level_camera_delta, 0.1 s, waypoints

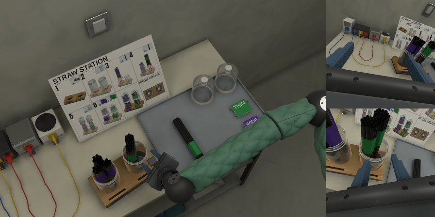R -67 1217 465, -46 59 66, 57 -38 73, 45. L -314 1162 113, -42 12 90, 90 -8 43, 110. Base. Camera 1407, -1 88 48, 100 2 0

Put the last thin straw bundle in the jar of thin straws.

R531525515517469461500 L500500500500500500500 B500501500
